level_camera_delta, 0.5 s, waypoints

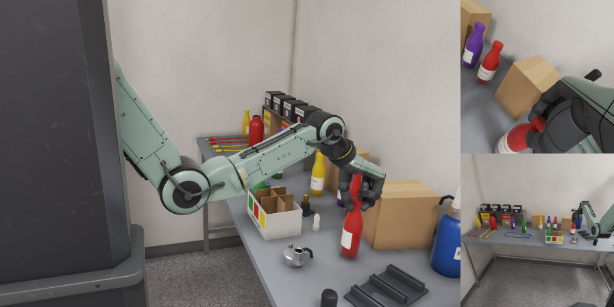R 336 423 799, 5 100 2, 95 -5 30, 15, tips 20 37 148, 30 71 150, 8 71 150, -14 50 71. Base. Camera 590, 0 33 94, 100 0 0

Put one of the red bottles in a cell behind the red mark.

R470430530500500500486t502524492i498488495m500488496r500501497 B500500499
